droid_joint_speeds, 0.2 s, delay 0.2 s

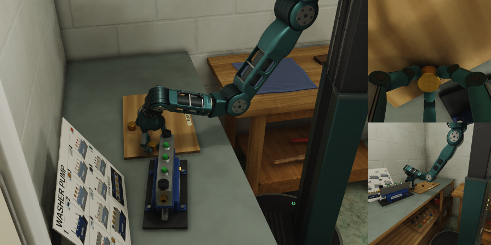R joints -22 28 83 -38 -96 -115, 537 116 29, 0 0 -100, -62 79 1, 27, tips 0 -23 152, 19 11 152, -18 10 152. Torso joints 652. Base. Camera 333 1253 934, 6 -82 -57, -100 -7 -2

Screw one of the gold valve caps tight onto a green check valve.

[-0.01, 0.23, 0.44, -0.11, -0.50, -0.42, 0.91, 0.000, 0.000, 0.000, 0.000, 0.000, 0.000, 0.000, 0.000, 0.000, 0.000, 0.000, 0.000, 0.00]
